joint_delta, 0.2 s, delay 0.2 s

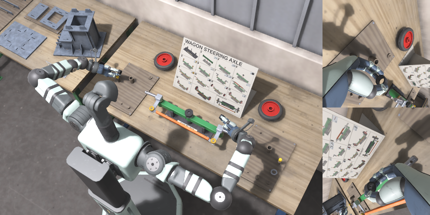R joints 124 96 66 105 53 -42 36, 440 -322 188, 26 96 9, 34 -1 -94, 17, tips 13 23 104, 20 53 105, 6 53 105, -8 36 47. L joints 169 71 -21 105 -3 -45 51, 448 318 122, 24 -97 8, -33 0 94, 17, tips 13 -23 104, 21 -51 106, 6 -53 105, -9 -36 47. Torso joints 706. Base. Camera -327 -687 1743, 37 36 -86, 54 -83 -11

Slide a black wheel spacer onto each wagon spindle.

R501498500506497505508485t501511497i499495499m500495498r500500500 L495504503492500494498485t502489497i498509497m500504499r500500500 B488402497
